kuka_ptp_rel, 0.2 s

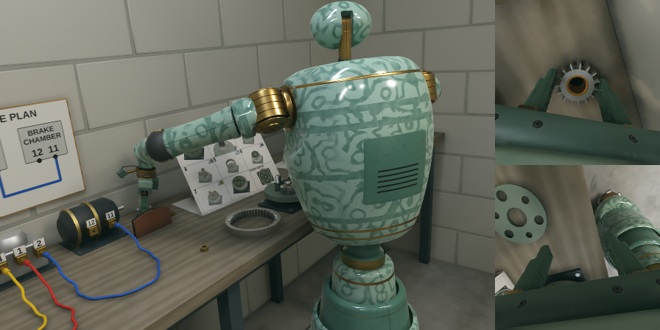R joints 86 52 -81 133 -135 116 106, 362 -193 150, 0 0 -100, -90 -43 0, 72. L joints 64 65 -68 67 95 -89 -67, 496 579 25, 3 20 -98, 99 -12 1, 54. Torso joints 304. Base. Camera -945 634 557, 91 -29 -28, -33 -94 -9

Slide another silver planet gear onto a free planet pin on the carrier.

R: PTP_REL {A1 -0.05, A2 0.17, A3 0.03, A4 0.10, A5 0.02, A6 -0.08, A7 -0.03}
L: PTP_REL {A1 1.43, A2 1.23, A3 0.49, A4 2.07, A5 1.33, A6 -2.92, A7 1.01}
L: GRIP(43.7)
